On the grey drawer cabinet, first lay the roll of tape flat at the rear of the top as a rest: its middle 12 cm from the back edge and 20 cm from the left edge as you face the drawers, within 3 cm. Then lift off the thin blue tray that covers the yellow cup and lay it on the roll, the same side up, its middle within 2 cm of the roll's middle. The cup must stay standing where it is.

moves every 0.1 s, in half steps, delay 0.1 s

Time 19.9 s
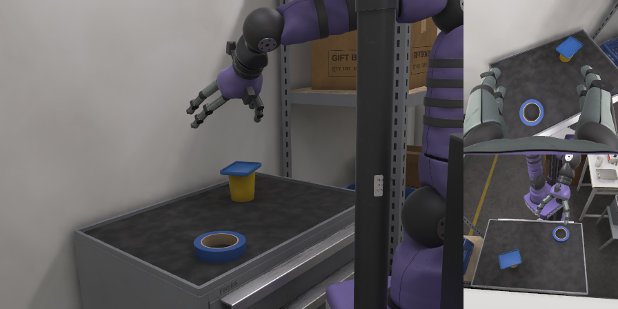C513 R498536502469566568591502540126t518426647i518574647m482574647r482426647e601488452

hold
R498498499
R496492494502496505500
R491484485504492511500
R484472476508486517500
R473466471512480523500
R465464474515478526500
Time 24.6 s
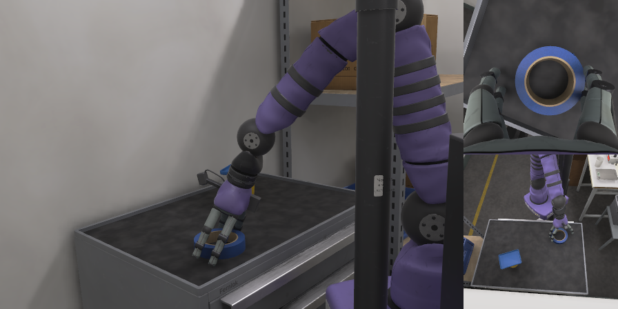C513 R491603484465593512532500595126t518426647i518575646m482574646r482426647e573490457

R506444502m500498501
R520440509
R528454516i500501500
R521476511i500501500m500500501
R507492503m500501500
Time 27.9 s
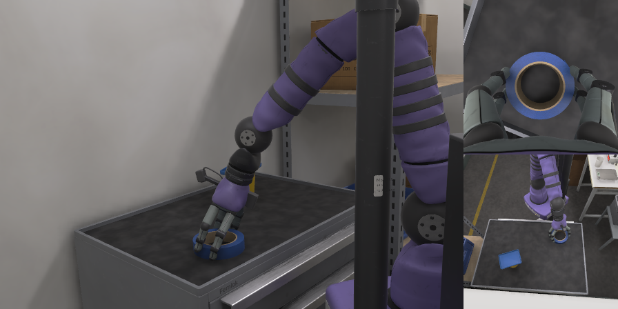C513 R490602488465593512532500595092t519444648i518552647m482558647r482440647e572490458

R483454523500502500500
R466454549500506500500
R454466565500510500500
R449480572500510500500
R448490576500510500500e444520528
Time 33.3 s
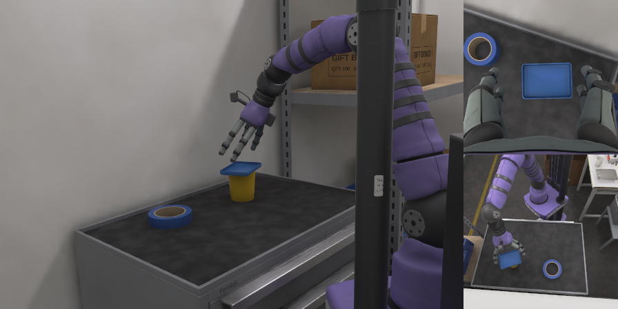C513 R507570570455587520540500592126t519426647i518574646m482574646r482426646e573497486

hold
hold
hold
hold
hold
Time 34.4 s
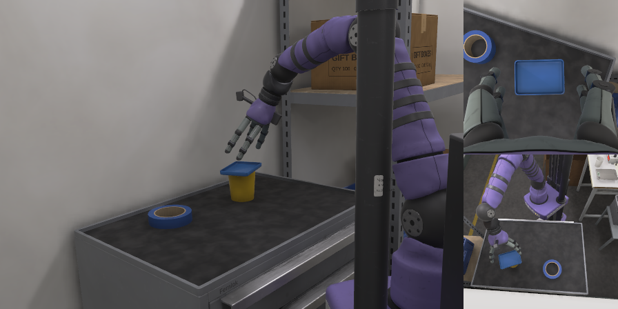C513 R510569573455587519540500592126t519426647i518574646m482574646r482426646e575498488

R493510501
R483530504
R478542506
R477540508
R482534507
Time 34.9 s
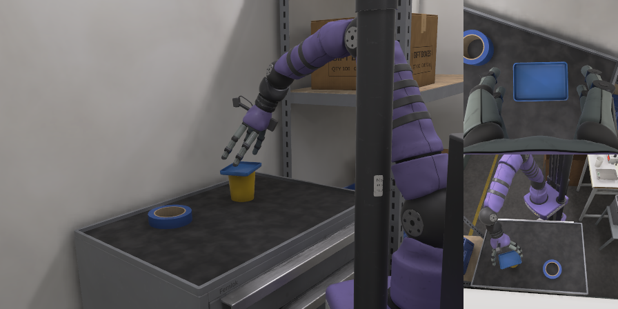C513 R506575573455587519540500592126t519426647i518574646m482574646r482426646e573499490

R487526505
R493514501
R497504501
hold
hold
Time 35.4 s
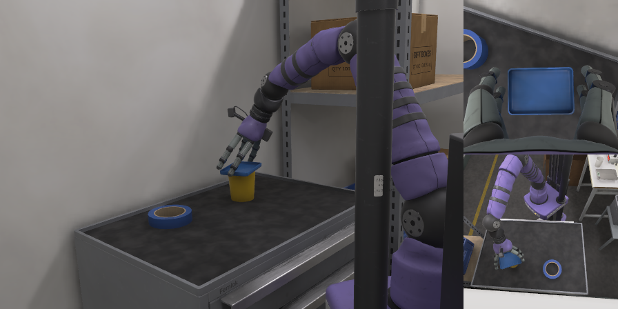C513 R503581574455587519540500592126t519426647i518574646m482574646r482426646e570502493

hold
hold
hold
R499500497
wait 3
Rt500503500i500497500m500497500r500504500
Rt500505500i500494500m500495500r500506500
Rt500505500m500495500
Rt500504500i500495500m500495500r500505500
Rt500503500i500495500m500495500r500505500
Rt500503500
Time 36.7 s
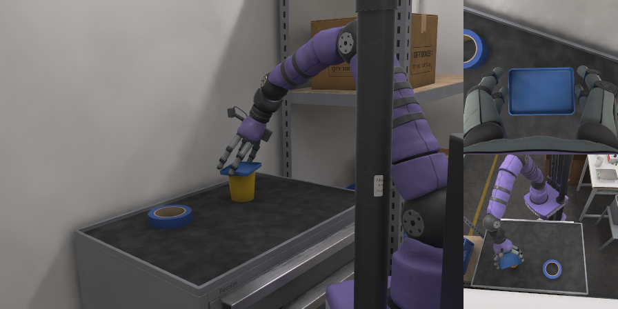C513 R503581574455587519540500592118t519433647i518567647m482567647r482433646e570501493

R500498500t500503500m500501500r500500501
Rt500499500i500498500m500496501r500504501
Rt500503501i500492501m500490502r500511502
Rt500507502i500487502m500483503r500517502
Rt500508502i500487502m500482503r500517503
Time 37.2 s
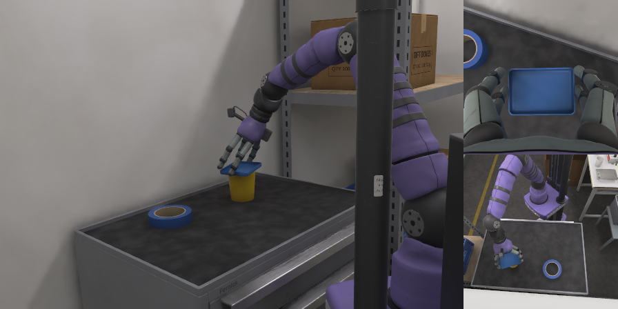C513 R503581574455587519540500592107t519436647i518559647m482567646r482435646e570501493

Rr500517503
Rt500496498i500511498m500497500r500501500
R500496500m500496500
R499490497t500495498i500512498r500502500
R491476492m500495501r500504501
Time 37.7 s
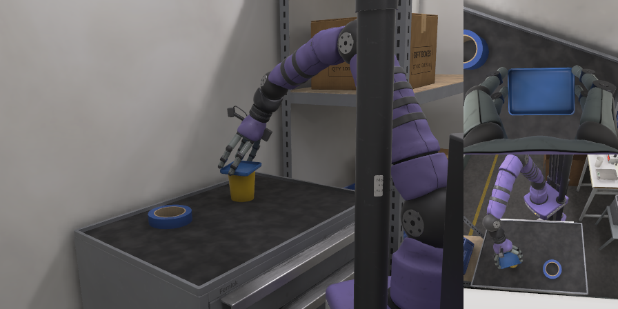C513 R503580574455587519540500592107t519438647i518561647m482566646r482433646e570501493

R477464482m500494501r500505501
R455470463502502501500r500506501
R436486446500506500500m500494502
R427502438500506500500m500493502r500507502
R424510439500506500500r500508502
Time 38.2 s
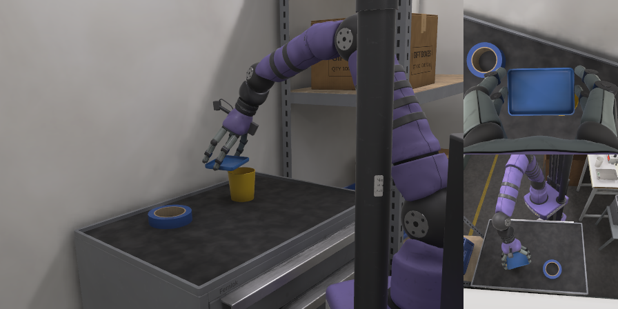C513 R491575565455587521542500591111t519436647i518563647m482566646r482434646e567499488

R426514440500508500500m500492502
R428518439500508500500r500509502
R428520439500508500500m500491502
R428520441500508500500r500510502
R427524442500506500500
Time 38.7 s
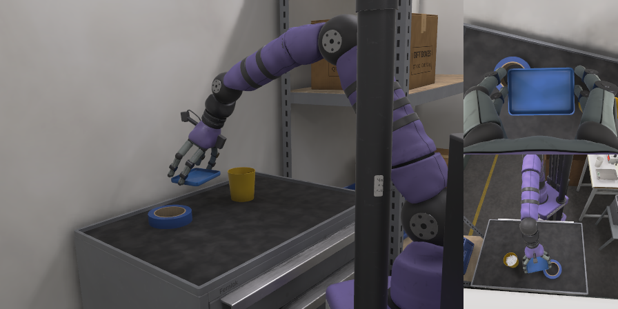C513 R471579548457587524549500587111t519436647i518563647m482566646r482434646e558500481

R432530445500506500500m500490502r500511502
R448538454500506500500
R464540467502504501500m500489502r500511502
R484524482r500512502
R495508496m500488502
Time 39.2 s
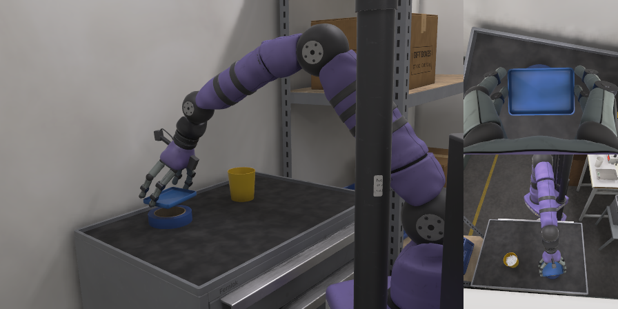C513 R456589536459587526553500585111t519436647i518563647m482566646r482434646e547504476

R498500499r500513502
Rm500487502
Rr500513503
R502504501m500486503r500514503
R502522501
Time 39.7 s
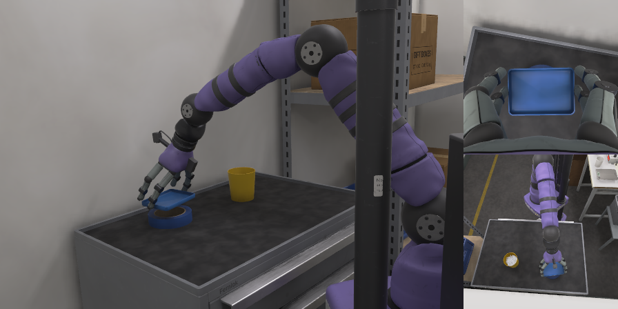C513 R456589536458587526553500585111t519436647i518563647m482566646r482434646e546504476

R500532500m500486503r500515503
R500528500m500485503
R502518501t500495500i500506500m500490504r500510504
R500506496t500490500i500511500m500497505r500503505
R500500500500502500500m500498504r500502504
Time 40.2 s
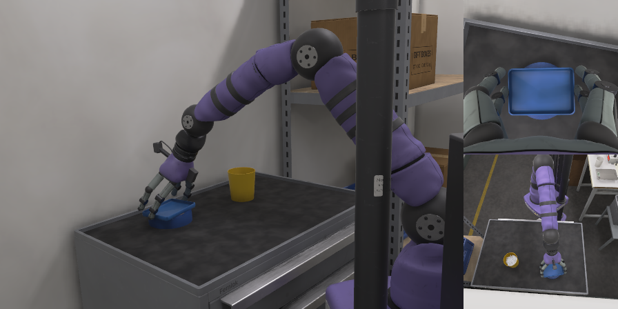C513 R455596535458587526553500585117t519433647i518567647m482566647r482434647e544506477

R503500503m500499503r500500503
R503502503m500500501r500500501
Rm500501500r500499500
R501500503m500502499r500499499
Rm500503499r500498499
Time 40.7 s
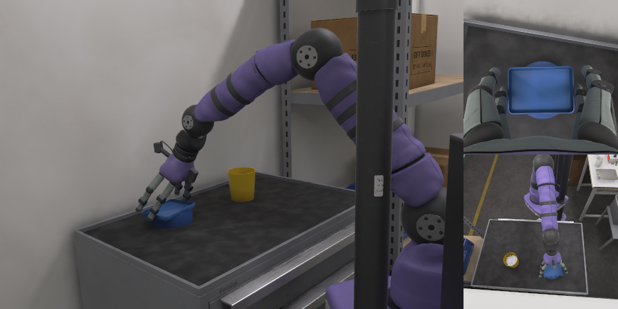C513 R456596536458587526554500584126t519426646i518574647m482568650r482431649e544506477

Rm500504497r500497498
Rm500504498r500496498
hold
R498498495
R500498496m500501499
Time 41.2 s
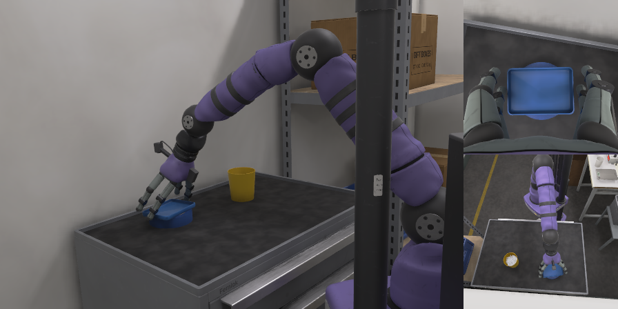C513 R456596537458587526554500584126t519426646i518574647m482573647r482427647e544506477

R500484496r500499499
R500466500
R504446495
R514436488
R528438481
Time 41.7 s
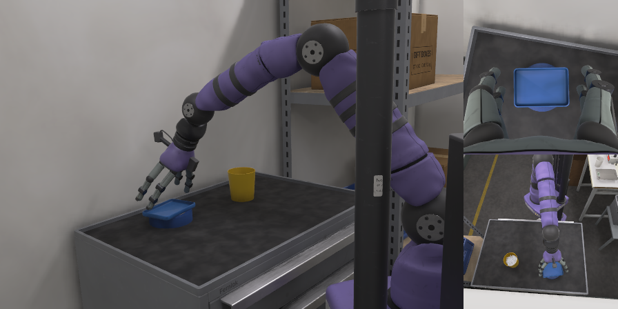C513 R457587535458587527553500585126t519426646i518574647m482573646r482426646e546504475

R540444474
R548448469
R550450469
R544456473
R536466476
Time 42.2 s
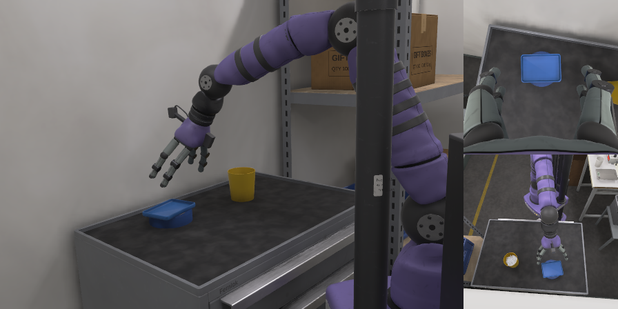C513 R469572528458587527554500584126t519426646i518574647m482574646r482426646e560495467

R521478483
R508492497
R502502505
hold
R502498501
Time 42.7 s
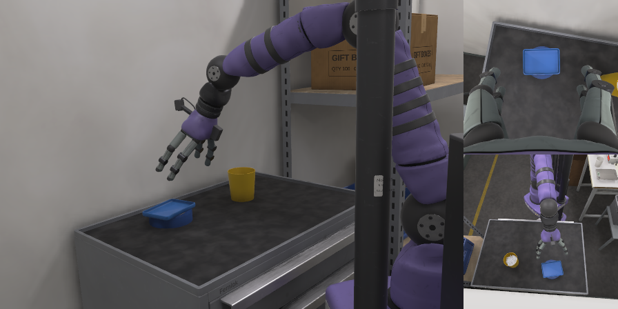C513 R472568525458587527554500584126t519426646i518574647m482574646r482426646e565493464

hold
R500500500
hold
hold
hold
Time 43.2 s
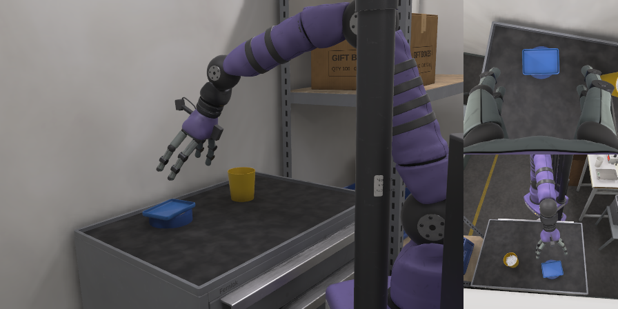C513 R472568526458587526553500585126t519426646i518574647m482574646r482426646e565493464

hold
R500498496
hold
hold
R497500497
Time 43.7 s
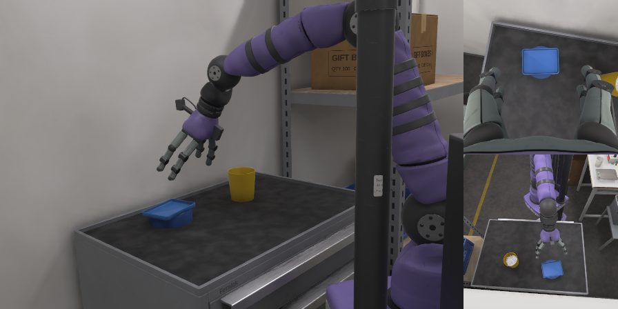C513 R473568526458587527554500584126t519426646i518574647m482574646r482426646e566493464

hold
hold
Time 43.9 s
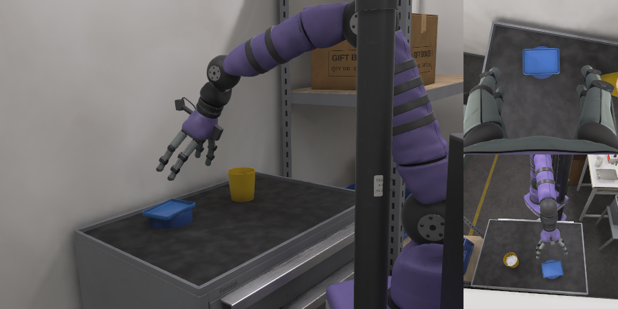C513 R472568525458587526553500585126t519426646i518574647m482574646r482426646e565493464

hold
hold
hold
hold
hold
R502498501
hold
hold
hold
hold
hold
R502500501
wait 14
R499498497
R500500500
R502500501
hold
R501500503
R500500500
hold
hold
hold
hold
R500498496
hold
hold
R496500498
hold
hold
R503498499
hold
hold
R501500503
hold
hold
R499498493
R501500498
hold
hold
hold
R501498503
hold
hold
hold
hold
hold
R499500497
R498500495
hold
hold
R500500500
hold
hold
hold
hold
hold
hold
hold
hold
hold
R501498498
R502500505
R502500505
hold
hold
hold
R501500498
hold
hold
R500498496
hold
hold
hold
hold
hold
hold
hold
hold
hold
hold
hold
hold
R498498495
R498498495
R501500503
R504500506
hold
hold
R500500500
hold
hold
hold
R500498496
R499500497
R497500497
hold
hold
hold
hold
hold
hold
R501500503
hold
hold
hold
hold
R500498496
hold
hold
R504500506
R504500506
hold
hold
hold
hold
R499500497
hold
R498498495
done
